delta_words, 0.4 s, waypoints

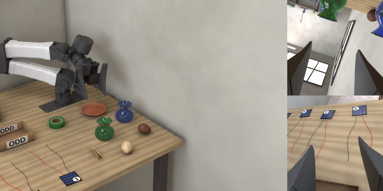R -660 840 1144, 81 37 -45, -51 7 -86, 75. L -168 849 1581, 50 26 -83, 84 10 53, 75. Camera 962, 1 47 88, 100 -1 0

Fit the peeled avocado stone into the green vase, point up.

L near 30 tipaway 8 cw 8 tipleft 5
